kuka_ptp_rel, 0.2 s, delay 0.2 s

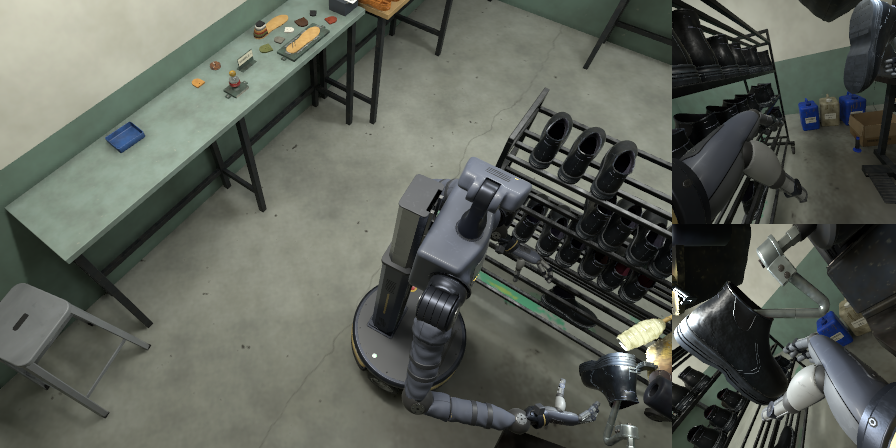R joints 10 34 -24 93 124 -21 -5, 565 -126 815, 19 98 -8, 98 -18 6, 93, tips 15 -7 124, 21 101 125, 4 101 125, -12 101 122, -28 101 104. L joints -51 12 10 134 45 -16 -1, 328 229 741, 51 -40 -76, -86 -26 -44, 96, tips 15 12 123, 21 -106 124, 4 -106 125, -13 -107 122, -28 -104 102. Torso joints 606. Base. Camera 66 -760 2283, -28 45 -85, 86 51 -1

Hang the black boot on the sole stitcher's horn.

R: PTP_REL {A1 -5.12, A2 0.50, A3 3.37, A4 3.19, A5 0.32, A6 0.36, A7 -1.19}
R: GRIP(93.2)
